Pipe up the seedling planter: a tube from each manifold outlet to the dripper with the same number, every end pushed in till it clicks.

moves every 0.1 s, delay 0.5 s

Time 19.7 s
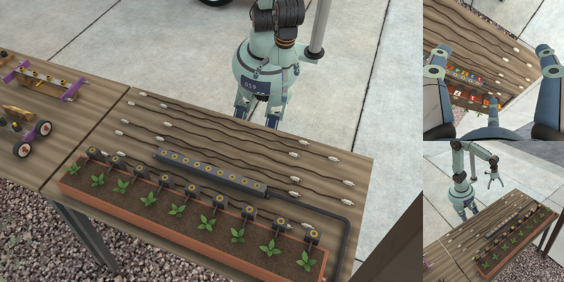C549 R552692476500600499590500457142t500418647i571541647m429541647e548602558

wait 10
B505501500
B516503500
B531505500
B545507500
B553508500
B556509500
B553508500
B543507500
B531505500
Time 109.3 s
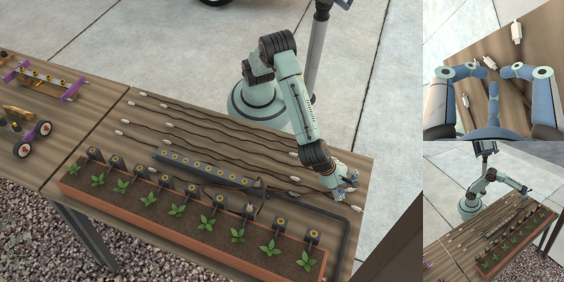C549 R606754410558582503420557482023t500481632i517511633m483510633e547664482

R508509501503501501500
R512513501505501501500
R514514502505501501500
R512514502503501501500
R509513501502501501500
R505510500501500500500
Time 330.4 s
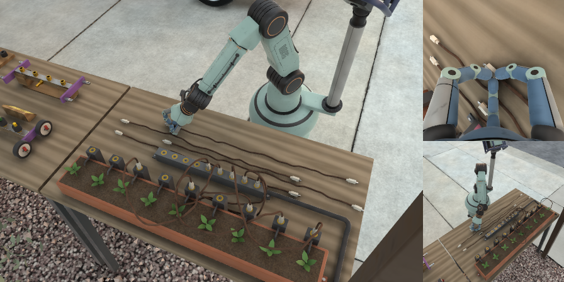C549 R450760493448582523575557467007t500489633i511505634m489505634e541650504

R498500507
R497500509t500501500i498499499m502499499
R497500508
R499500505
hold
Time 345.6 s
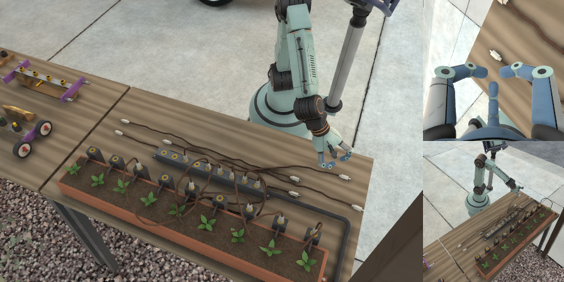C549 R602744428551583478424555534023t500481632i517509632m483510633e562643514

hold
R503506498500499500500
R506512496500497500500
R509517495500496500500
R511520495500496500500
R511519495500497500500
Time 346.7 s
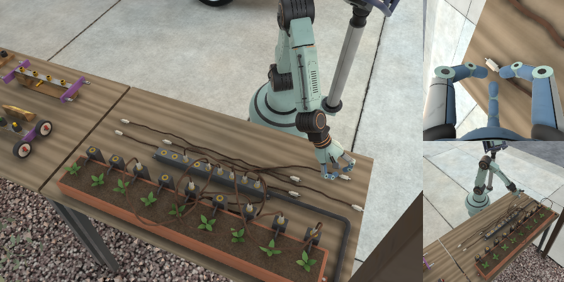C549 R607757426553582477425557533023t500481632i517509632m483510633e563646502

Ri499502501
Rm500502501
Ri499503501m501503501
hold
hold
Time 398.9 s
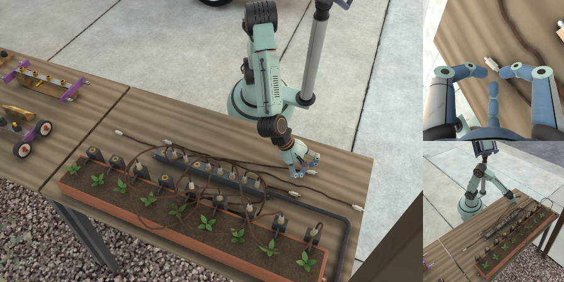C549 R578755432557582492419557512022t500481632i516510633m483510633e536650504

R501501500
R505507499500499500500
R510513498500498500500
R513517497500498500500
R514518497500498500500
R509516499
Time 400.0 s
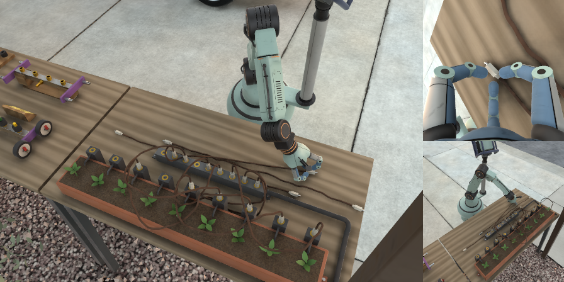C549 R582760431557582494418557509022t500481632i516510633m483510633e537652500

R501503500t500506500i496499500m504499500
R501504500
hold
Rt500499500i496499500m504499500
Ri496499500m500501500
hold
R501500500i500501500m501502500
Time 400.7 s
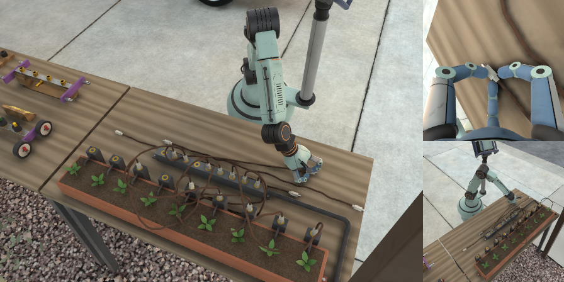C549 R582762430556582494418557509018t500483632i515507632m484507632e537653499

R501496501t500503499i497500498m504500498
R500491501t500504498i496499497m506499497
R500487500t500504498i495498497m506497497
R500485500t500503499i494497497m506497497
R500485500t500503499i493496496m507497496
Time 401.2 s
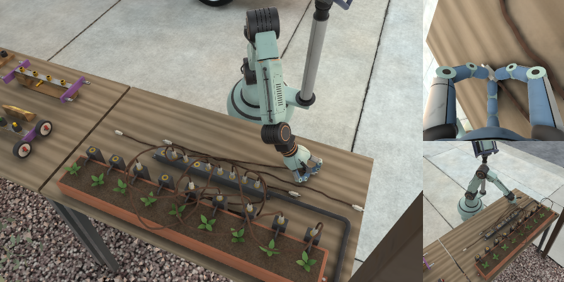C549 R582762430557582494418557509014t500482632i511505632m486506632e537653498

R500490500t500504498m508496495
Rt500504498i492496494
hold
Ri491496494m508496495
R499499500
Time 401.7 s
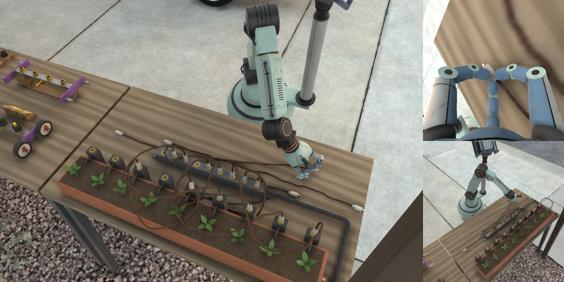C549 R582756431557582494418557509010t500486631i510506632m488506632e537651501

R498492500500499500500
R495483500500497502500
R488475502500495505500
R480468503500492508500
R472461504500488511500
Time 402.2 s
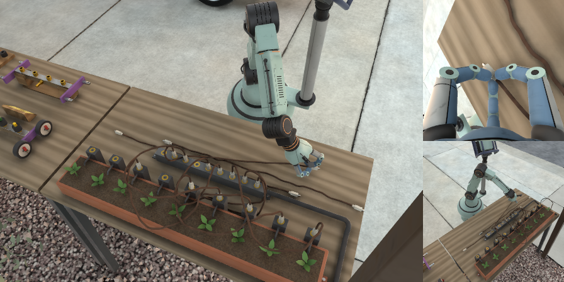C549 R582755431557582494418557509009t500488630i510505633m488506632e537650503

R467457504500486514500
R464454504499485515500t500502500i492496494
R462451505498484515500
R461451506497484515500
R460451506496484516500
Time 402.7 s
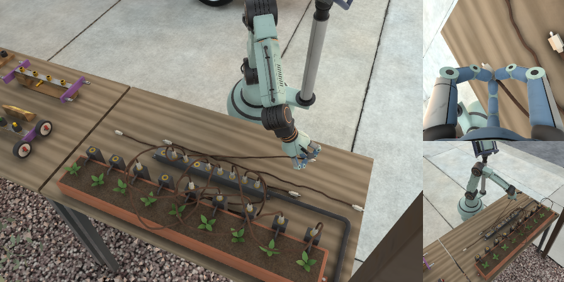C549 R575742432550587499413550500009t500488629i510505633m488506633e536648508

R458453504495484516500
R456456502494484515500
R453458500493485514500
R451461499493486514500
R449465497492486514500
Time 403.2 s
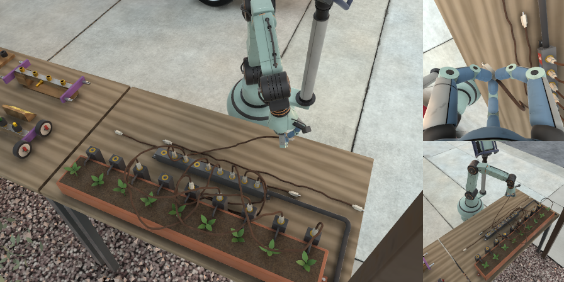C549 R553716436523597506407524473008t500488629i510505633m488506633e535645517

R448468495492487513500
R445470493491488512500
R445475491491489511500
R443478489490490511500
R441480487490490511500
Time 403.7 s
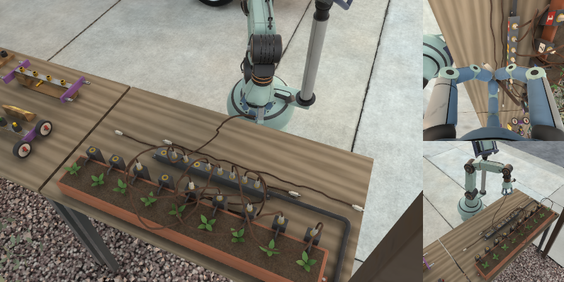C549 R527693437496600496415494447008t500488629i510505633m488506633e535643525

R441483486490491510500t500501501m507498496
R440486485490492509500i493497496
R439488485490493509500t500501501
R438491485490494508500m508499496
R438496486491495506500t500501501i492497496
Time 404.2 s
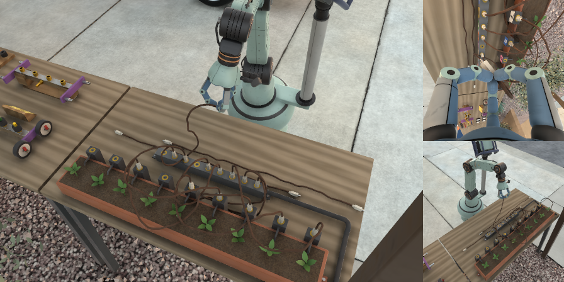C549 R496678434477595477432468435004t500490629i509504632m490504632e535642528

R437500487491496505500i492497495m508498495
R438507490492499504500
R439514494494501502500t500501500m509498494
R441524498497504499500m509498495
R446534502499508496500
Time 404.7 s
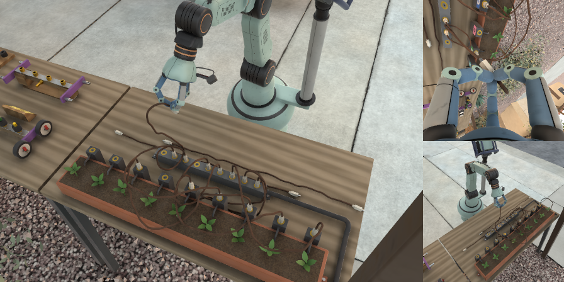C549 R463671427468585458447448434003t500492629i508503632m490503632e531644522

R457543506501511494500t500501501i493497496m508499496
R466549510502513491500t500500501m507499496
R470552513503515489500
R472553513503515489500t500501500i492497495m508499495
R476549511502513490500i493498496m507499496
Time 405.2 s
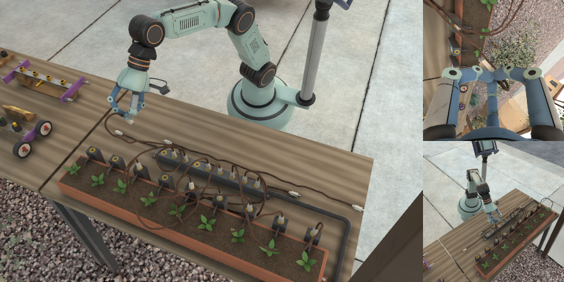C549 R430679424466581452446441440002t500492629i508503632m490502633e516651511

R480545508501511492500
R485538505500507495500
R490532501500504497500
R494524499
R497517498
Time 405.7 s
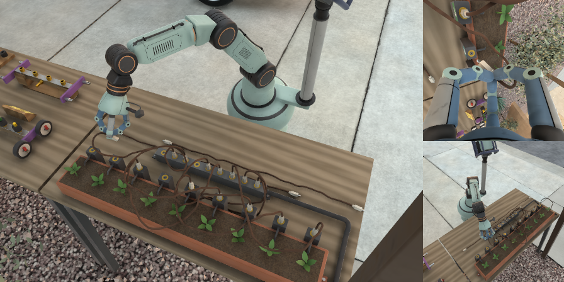C549 R412707431471588463423455455002t500492630i508503633m491502633e501660506

R499509499
hold
Ri492497495m508498495
hold
hold
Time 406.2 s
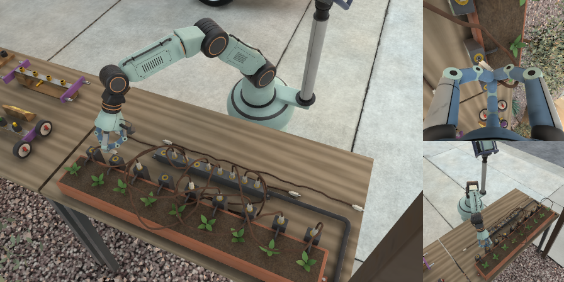C549 R406725433474590465416462462002t500492630i508503633m491503633e494666503

hold
Rt500502500
R500500500499500501500t500502499i491496494m509498494
R501502500495500504500t500503499i490496493
R502503502491500509500m510497494
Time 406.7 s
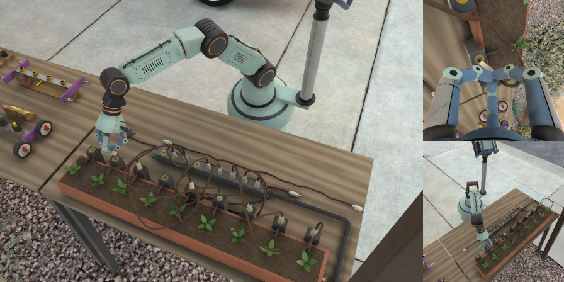C549 R405726433474590465416461462002t500492630i508503633m491502633e494666503

R502503503489500511500
R502504503489500511500
R499505502493500507500m510497493
R496506501
R494508500i489496493
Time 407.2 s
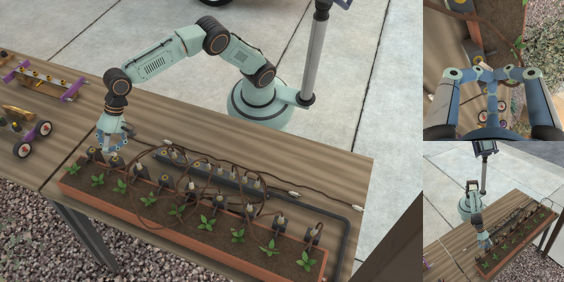C549 R406727433470587461418456464001t500492630i508503634m491503633e496664504

R495507499501500500500t500503498
R500504499506500499500i489495492m511496492
R505503499512500497500t500503498
R507503499515500496500
R508503499516500496500
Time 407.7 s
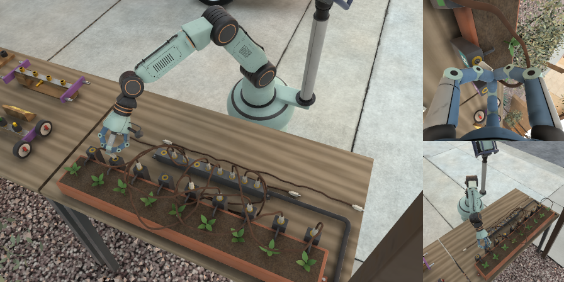C549 R405729434459577451425441470001t500492631i508503634m491502634e502658508

R508503500517500496500
R507504500516500495500
R505505500511501497500
hold
hold
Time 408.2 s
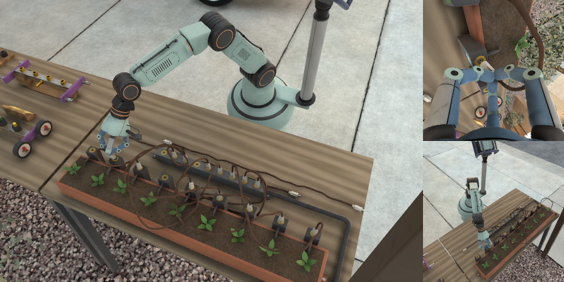C549 R406730433463586464423450461001t500493630i508504634m491504634e500661505

hold
R500500500500500500500
hold
R500501500
R500502500
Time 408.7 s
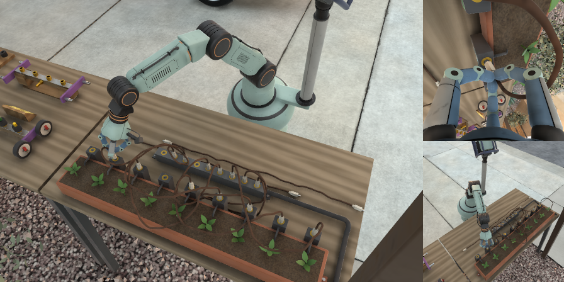C549 R408729434466592480421461453001t500493630i508504634m490503634e497666500

hold
hold
hold
R501505501501500498500
R502508502
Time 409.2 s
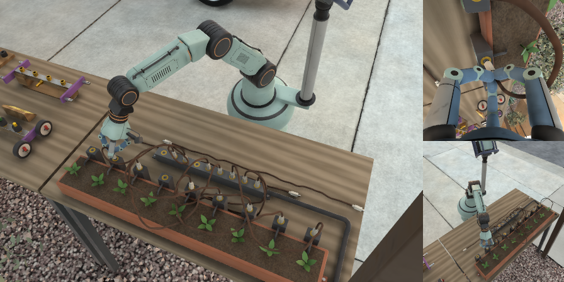C549 R408729433466592480421460453001t500493630i508503634m490503634e497666500

R502508502502501498500
hold
R500507500501500499500
R500506500
hold
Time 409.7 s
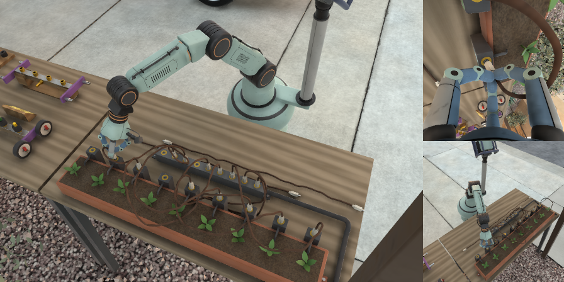C549 R408729434467592480421461453001t500493630i508504634m490503633e497666500

hold
hold
hold
hold
hold
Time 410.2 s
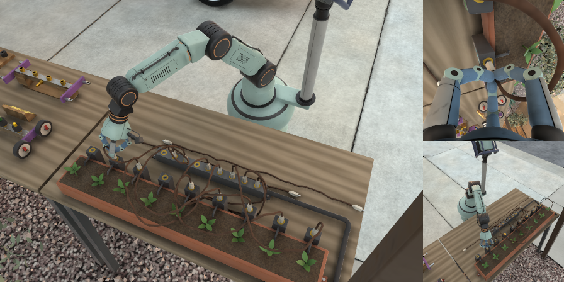C549 R408730434467593481420462453002t500493630i508504633m490503633e497666499

R501508500
R502510500t500506497i485492489m515494489
R502512500t500507495i482491486m518492486
R501513500t500507495
R501515500t500507495
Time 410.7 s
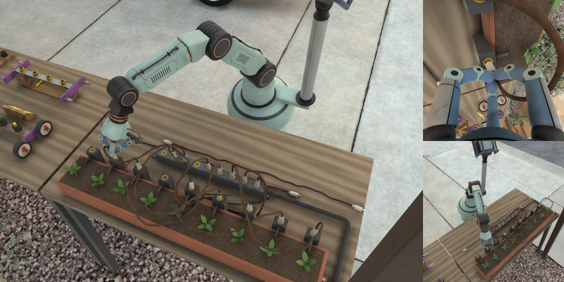C549 R408730434467593481420462453002t500493630i508504633m490503633e497666499

R501516500
R500518500
R499517499
R500517500
R499519500
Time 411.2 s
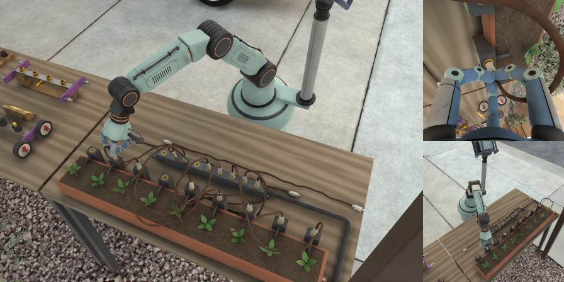C549 R409730434467592480420461453002t500494630i508505633m490504633e497666500

R499519500
hold
hold
hold
hold
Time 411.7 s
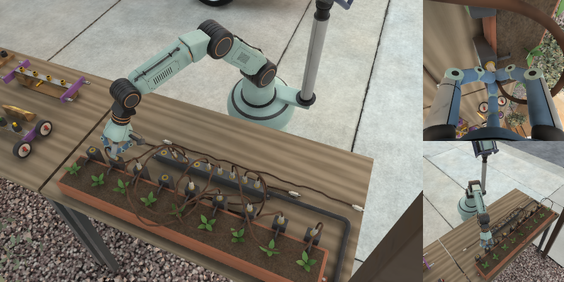C549 R409732434466592480421461453002t500495629i508505633m490505633e497666500

R499515500t500505499
R499509500t500502500i484490488m516491488
R498502499t500495503i494496494m507497494
R498499499t500488505i504502498m497502498
R499498500t500486505i508505499m494505499
R501495501i509506500m493507500
R503495502i506504501m495505501
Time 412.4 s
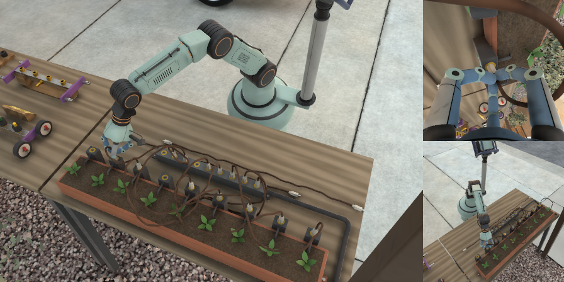C549 R409732434466592480421461453002t500496627i509506634m489506633e497666500

R504496503m498502501
R505497503i500500501
R504498502m500499500
Ri499500500
hold
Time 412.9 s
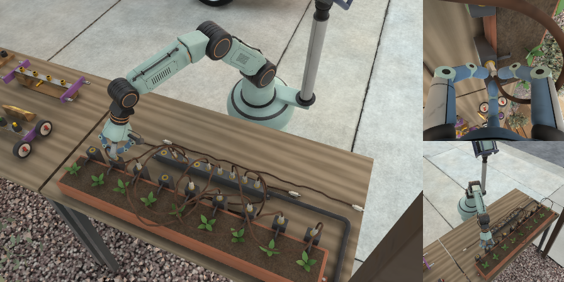C549 R409731434468593481420463453021t500482632i516509632m484509632e497666499

hold
R503492502
R507483504500499500500
R511474508501495498500
R513471510503490496500
R515477512505484494500
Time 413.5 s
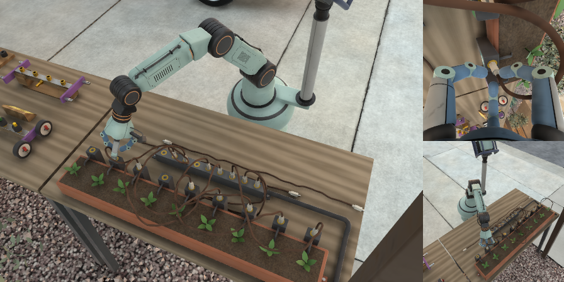C549 R411730435468593482420463453023t500481633i516510633m483509632e499664501

R517485514506479493500
R517493516507477493500
R518498516508476493500
R518502516509476494500
R518504516509476495500
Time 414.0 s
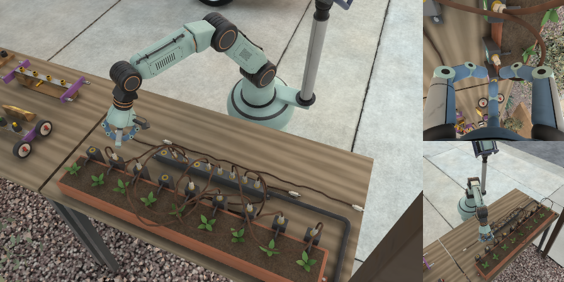C549 R416719439474595481424468443023t500481633i516510633m483509632e501661503

R518506516510476495500
R519507516510476496500
R519508516510476498500
R519508515511476499500
R519508514511476499500
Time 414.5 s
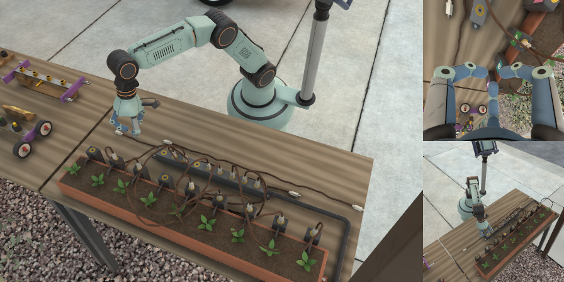C549 R427716447493599487454485412023t500481633i516510633m483509632e502659506

R520508513511476500500
R521509513510477502500
R521510512510477503500
R522511511510476503500
R522512510510476504500
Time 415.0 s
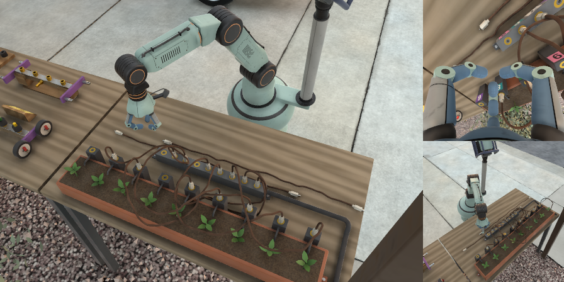C549 R438721456500600505498505400023t500481633i516510633m483509632e506657506

R521513509509477505500
R521515508508476506500
R518518507508476507500
R513521506507477507500
R507523504506477507500
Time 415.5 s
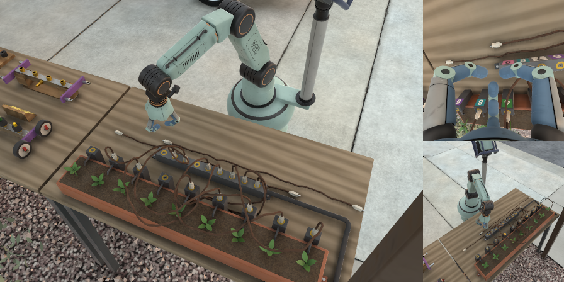C549 R450726463489597522541525412023t500481633i516510633m483509632e516652509

R502525504505476508500
R499526503504477509500
R497525502503480508500
R497522502502486506500
R498516501501492503500
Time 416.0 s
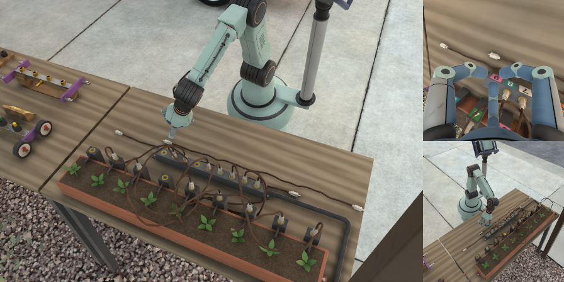C549 R458736466466590527570543444023t500481633i516510633m483509632e526647515

R499509500
hold
R500500501
hold
hold
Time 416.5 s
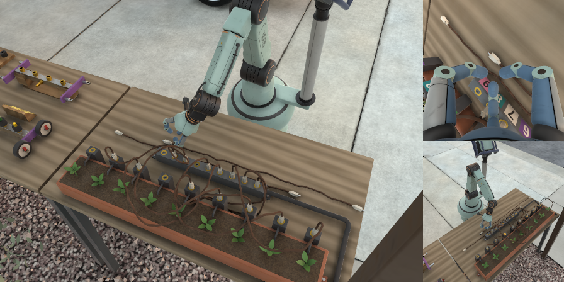C549 R457749468446582518578557474023t500481633i516510633m483509632e528646516

hold
R496505502500499500500
R492510503
R489515504500498501500
R487519504500498501500
R489519503
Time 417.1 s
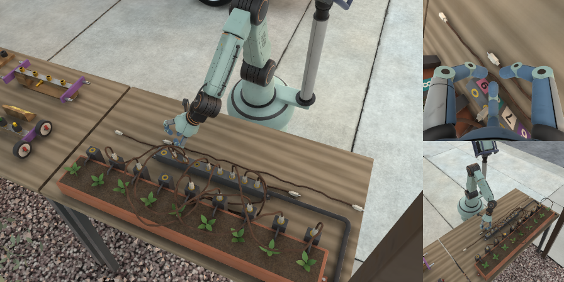C549 R457750468446582517579557476023t500481633i516510633m483509632e528646516

R492517502
R496512501
R499508501
R499506501m500501501
R499505501501500500500
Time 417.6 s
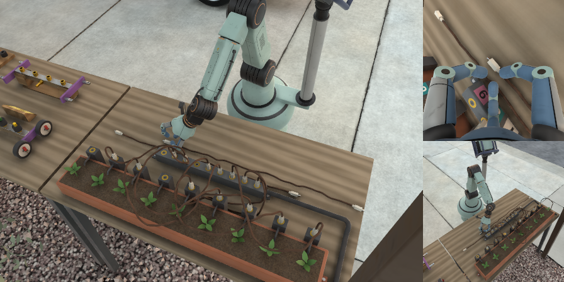C549 R452757469445582516579558478023t500481633i516510633m483509632e525648513

Rm500504503
hold
Rt500505500i496498500m504502502
R498505501
Rt500505500i496498500m504501501
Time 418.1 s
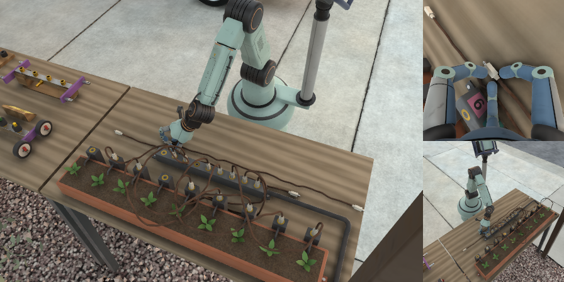C549 R450762470445582514579557478022t500481633i516510633m483507631e522650510

Rt500504500i496497500m505501501
Rt500499500i496497500
Rt500499500i500500499m505501501
Ri500500499m506500500
R498502503
R498497503i501501500m506500500
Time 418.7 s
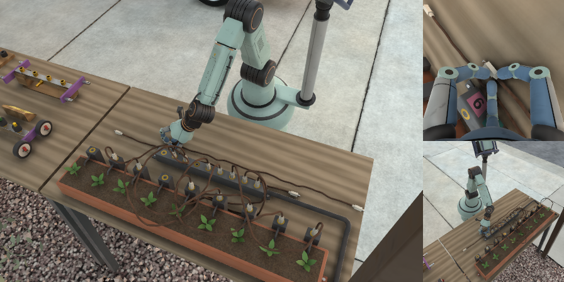C549 R451762469445582514579557478015t500485633i513508633m485506632e522649510

R498493502t500502499i497499499m503502499
R499489501t500505497i494497496m505500496
R500485500t500505498i494496497m503499497
R500485500t500504498i495497497m503498497
R500490500t500502502i499499503m501500503
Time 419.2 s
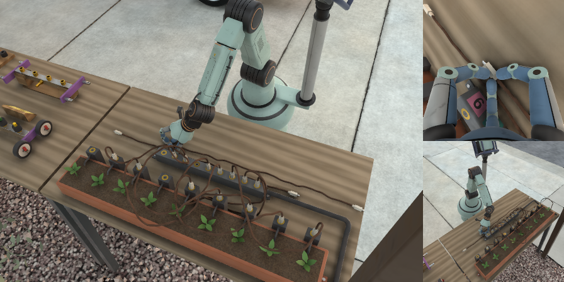C549 R451762469445582514579557478013t500485633i512507632m487504632e522649510

Rt500502502i499499503m502500503
Rt500503502i498499502
Rt500504500i496498500m504498500
Rt500494500i506504500m494503500
Rt500489500i510506499m491506499
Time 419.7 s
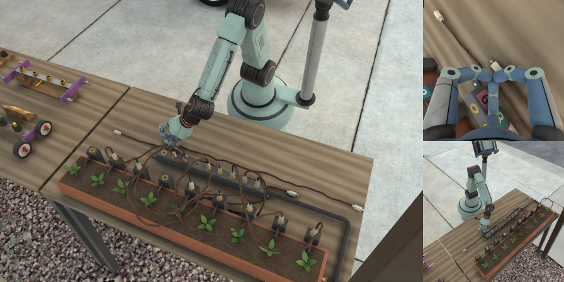C549 R450755470445582515579557478002t500490630i507504630m492504630e525648513

hold
hold
hold
hold
Rm499500500
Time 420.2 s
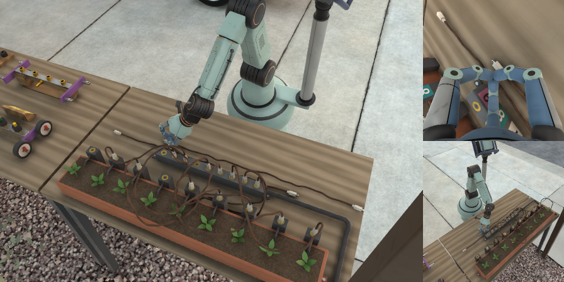C549 R450755470445582515579558478005t500489633i508505633m491505633e525648514

hold
R501500500
R505498499
R511496497
R514495496
R513495497
R508497498
hold
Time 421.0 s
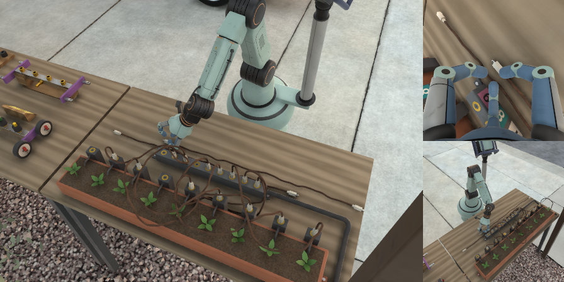C549 R450755470445582515579558478023t500481633i517510632m484510632e525648514

hold
hold
R495505502
R489510504500501500500
R486513505
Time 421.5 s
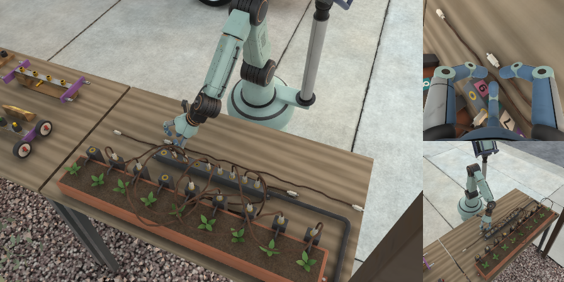C549 R456752468444582515579558478023t500481633i517510632m483510632e527647515

R487515504500501500500
R492513502
R497509500
R500505500
hold
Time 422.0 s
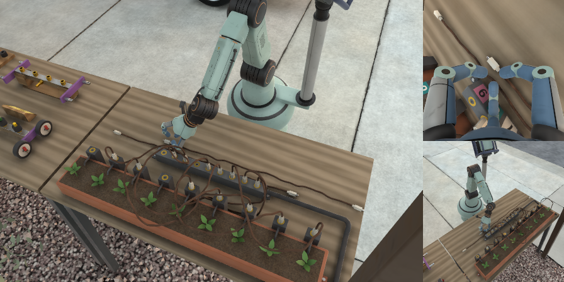C549 R453755469445582516579558477023t500481633i517510632m483510632e526647514

hold
hold
Rt500506499i496498500m504498500
hold
Ri496498500
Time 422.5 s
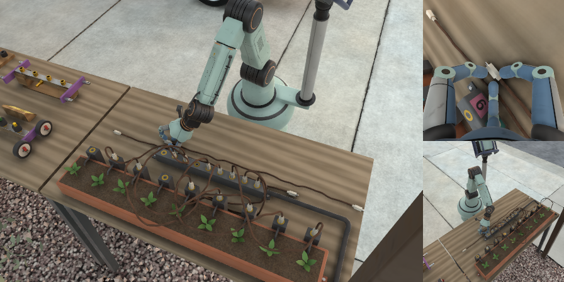C549 R450761470445582516578557477022t500481633i517510632m483509632e522649510

Rt500504500i496497500m504498500
Rt500504500i496497500m504498500
Ri496497500m504498500
Rt500504500i499500500m500501500
Rt500504500i501501500m500501500
Rt500504501i501501500
Rt500504500
